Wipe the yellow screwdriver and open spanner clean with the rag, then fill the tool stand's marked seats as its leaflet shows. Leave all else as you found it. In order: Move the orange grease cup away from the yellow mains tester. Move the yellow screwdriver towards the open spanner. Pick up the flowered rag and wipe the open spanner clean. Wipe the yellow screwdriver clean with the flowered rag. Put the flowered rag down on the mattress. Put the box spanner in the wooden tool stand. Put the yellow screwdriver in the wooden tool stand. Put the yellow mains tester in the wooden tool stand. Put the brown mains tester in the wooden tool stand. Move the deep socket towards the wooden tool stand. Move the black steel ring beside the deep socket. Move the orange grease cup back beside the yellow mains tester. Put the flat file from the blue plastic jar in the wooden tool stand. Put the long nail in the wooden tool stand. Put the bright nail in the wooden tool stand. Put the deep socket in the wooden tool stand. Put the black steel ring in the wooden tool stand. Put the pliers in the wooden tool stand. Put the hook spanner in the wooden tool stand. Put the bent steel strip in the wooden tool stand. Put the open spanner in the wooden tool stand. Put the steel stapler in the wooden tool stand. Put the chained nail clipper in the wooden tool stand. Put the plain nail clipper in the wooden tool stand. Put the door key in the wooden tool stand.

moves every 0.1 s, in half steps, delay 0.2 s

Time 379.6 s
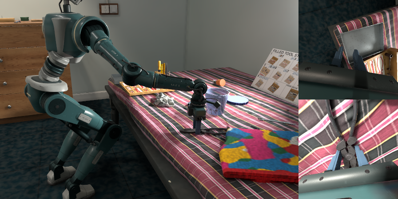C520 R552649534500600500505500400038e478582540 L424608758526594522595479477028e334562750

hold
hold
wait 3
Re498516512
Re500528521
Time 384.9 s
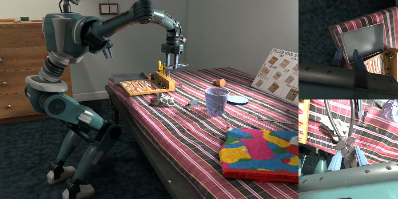C520 R528592614500600500583500444037e491517551 L424608758526594522595479477028e334562750

R471498596502468501500
R472498594502468501500
R471498596503470499500
R471498596503470499500
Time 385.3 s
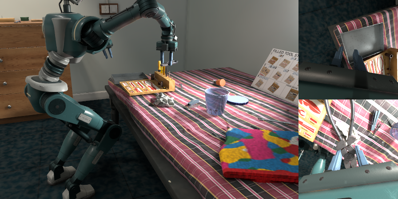C520 R520592638500600500595500469037e496511572 L424608758526594522595479477028e334562750

R471496596502468501500
R471496596500468500500e507508582
R471498596501470498500e518540569
R474498586503472499500e529576547
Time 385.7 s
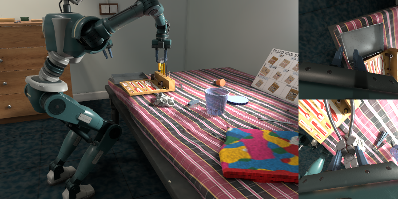C520 R514592659500600499600500492037e498511591 L424608758526594522595479477028e334562750

R485498548504482501500e521558519
R496498513e508522502
hold
hold
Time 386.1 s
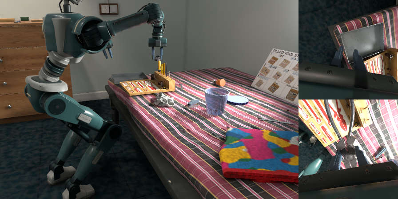C520 R510592670500600501600500506038e502521597 L424608758526594522595479477028e334562750

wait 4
R498498499
hold
hold
hold
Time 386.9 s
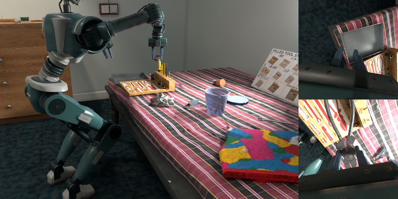C520 R510592670500600501600500506038e502521597 L424608758526594522595479477028e334562750

R498506460500504500500
R495516418500508500500e499484426
R494520401502510501500e495484412
R494518403500510500500e487482416
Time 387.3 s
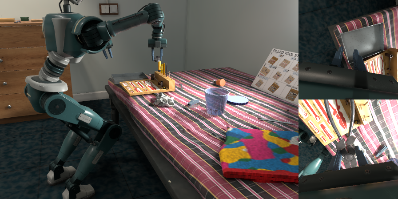C520 R510594661500600501600500503038e502520589 L424608758526594522595479477028e334562750

R493518403500510500500e485490417
R494516403500510500500e480492418
R494518403499508502500e477504415
R494518403499508502500
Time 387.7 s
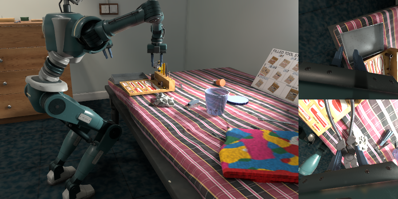C520 R508599640501600501600500495037e498518570 L424608758526594522595479477028e334561750

R496518402500510500500
R496518402498510499500
R495520404498508499500
R495520404500508500500
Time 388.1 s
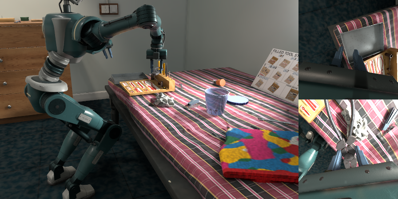C520 R508603621500600502599500489037e494523553 L424608758526594522595479477028e334562750

R494520403500510500500
R494518410498508499500e424646431
R497510444497506501500e452582468
R499502477e482524490
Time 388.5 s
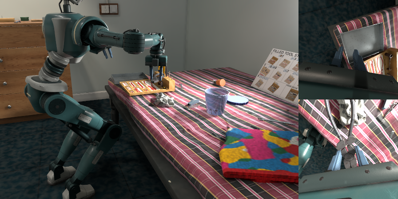C520 R506608598500600502598500482038e477554528 L424608758526594522595479477028e334562750

R503498497498500499500
hold
R501498498
Re497514501
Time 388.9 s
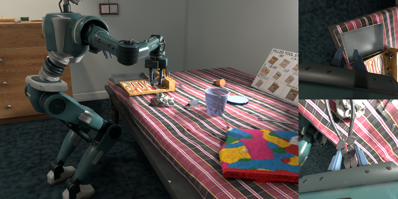C520 R506608596500600501598500481037e475557527 L424608758526594522595479477028e334561750

Re497528503
Re496540507
Re494550511
Re494552513
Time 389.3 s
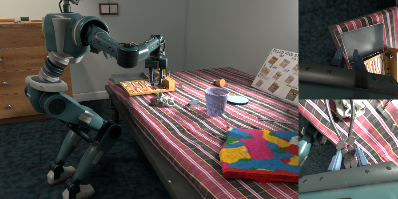C520 R506608595500600501598500481037e474562527 L424608758526594522595479477028e334562750

Re494558519
Re493562523
R499498502e492558525
Re496536518
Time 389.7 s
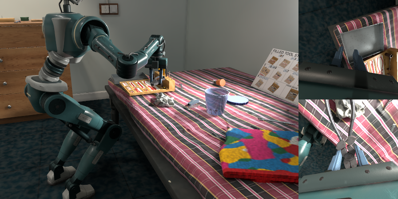C520 R506608595500600501598500481037e473575531 L424608758526594522595479477028e334562750

hold
hold
hold
R498506537500494500500e530462504
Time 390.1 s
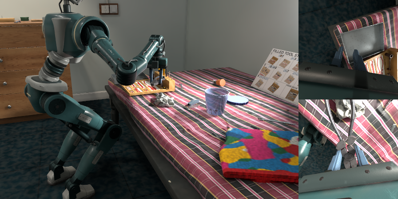C520 R506608596500600501598500481037e472579533 L424608758526594522595479477028e334562750

R498516571500490500500e555458524
R498520585500488500500e555500551
R497520594504486499500e549528575
R497520600503486499500e548526579
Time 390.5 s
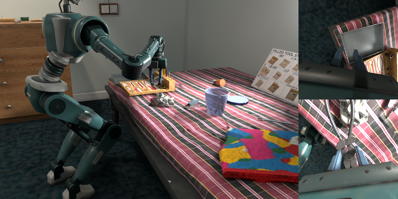C520 R506612608500600499599500487038e481576539 L424608758526594522595479477028e334562750

R497520600503486499500e546516580
R496522597502484501500e541508581
R496522596502486501500e537506581
R496520597503486499500e529510585
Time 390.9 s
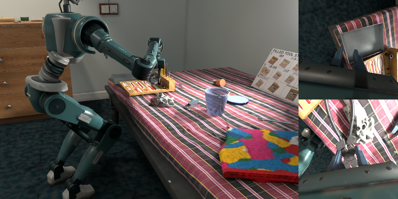C520 R505616626500600500600500496038e489580553 L424608758526594522595479477028e334562750

R497520600503486499500e524508588
R496520597502486501500e517508590
R496522596502486501500
R496522597503484499500
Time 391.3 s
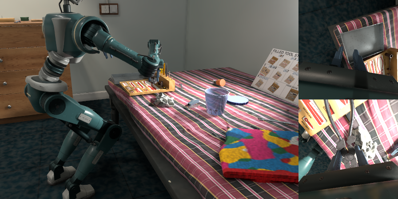C520 R504622650500600500600500508037e496582577 L424608758526594522595479477028e334562750

R498520598503486499500
R496520596503486499500
R496520596503486499500
R496520597502486501500
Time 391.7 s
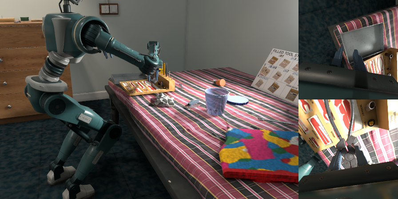C520 R504627671500600500598500519037e496584597 L424608758526594522595479477028e334562750

R496522597500486500500
R496530577501488498500
R497540547503492499500
R499534523
